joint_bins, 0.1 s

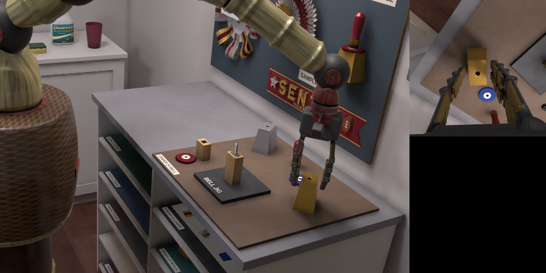R joints 13 54 14 53 0 59 -82, 796 -169 84, 0 0 -100, -94 35 0, 56. Torso joints 255. Base. Camera 401 -1279 714, 10 90 -43, 99 -7 9

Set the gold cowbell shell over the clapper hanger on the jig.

128 128 128 128 128 128 128 31 128 128 128 128
